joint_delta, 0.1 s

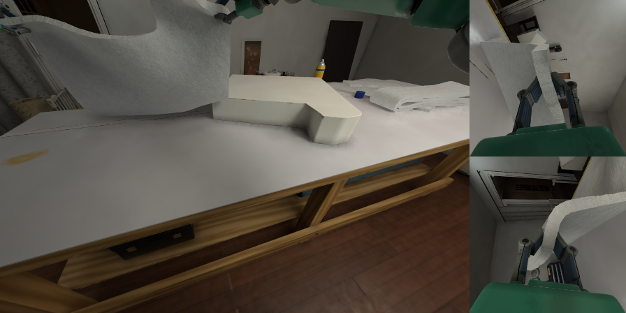R joints 123 9 72 52 -38 -23 -99, 740 46 427, 64 74 -21, -27 -4 -96, 8. L joints 145 41 18 55 -31 -17 -103, 744 636 396, 96 12 -26, 26 3 97, 10. Torso joints 219. Base. Camera 131 4 375, 79 -1 -61, -1 -100 0

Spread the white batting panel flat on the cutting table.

R495504507501500498489492 L501497496500501499506490 B477545508
